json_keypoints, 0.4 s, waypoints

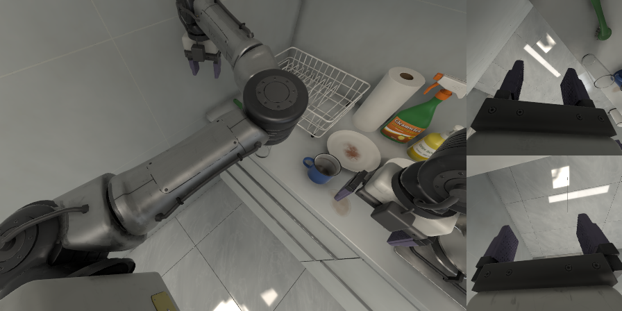R 450 -53 267, 0 0 -100, 0 -100 0, 94. L 490 496 269, 3 3 -100, 58 -81 -1, 60. Camera 206 51 602, 35 39 -85, 75 -67 0
{"right": {"points": [449.4, -53.5, 387.5, 449.6, 3.7, 267.6, 449.6, -110.3, 267.4]}, "left": {"points": [486.5, 492.6, 389.1, 513.5, 463.5, 269.0, 466.7, 528.4, 269.4]}}

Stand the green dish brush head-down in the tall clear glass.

{"right": {"points": [441.5, -85.1, 387.6, 441.5, -28.1, 267.6, 441.5, -142.1, 267.6]}, "left": {"points": [568.3, 489.3, 336.8, 603.6, 469.5, 217.0, 542.8, 521.6, 217.2]}}
